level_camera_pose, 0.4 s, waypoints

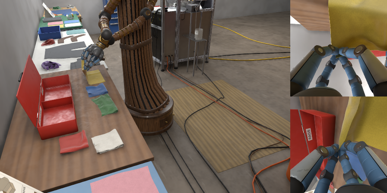R -453 611 1487, -57 77 -30, 81 45 -37, 0, tips 0 -10 182, 16 0 178, 3 7 182, -10 -1 184. L -527 620 1692, -74 37 -57, 64 66 -40, 5, tips 0 13 177, 11 2 177, -1 -11 177, -12 0 177. Base. Camera 1599, -2 51 86, 100 3 0
R387653622443577470581545463000t500500500i500500500m500500500r500500500 L368655673426537443564566460005t500500500i500500500m500500500r500500500 B500500500

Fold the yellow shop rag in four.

Rt500521488i480500489m497471484r531501482 L368655673427537443564566460000t500496498i493497496m502508496r508500496
